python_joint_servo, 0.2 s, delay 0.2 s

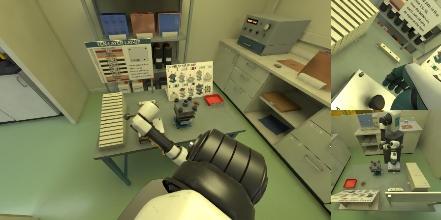R joints 1 17 124 -9 -96 38, 398 -355 151, 0 -4 -100, 79 -61 2, 52, tips 15 13 124, 21 80 126, 4 80 126, -13 81 122, -27 82 109. Torso joints 442. Base. Head -52 46. Camera 41 -67 706, 43 -55 -72, -78 -62 0
arm.servo_j([0.020, 0.295, 2.158, -0.154, -1.675, 0.663])
arm.gripper.move(0.052)
arm.move_thumb(0.015, 0.013, 0.124)
arm.move_index(0.021, 0.080, 0.126)
arm.move_middle(0.004, 0.080, 0.126)
arm.move_ring(-0.013, 0.081, 0.122)
arm.move_little(-0.027, 0.082, 0.109)
torso.move(0.442)
base.move(0.000, 0.000, 0.000)
head.move(-0.902, 0.799)

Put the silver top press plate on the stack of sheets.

arm.servo_j([0.088, 0.322, 2.215, -0.122, -1.797, 0.643])
arm.move_middle(0.004, 0.081, 0.125)
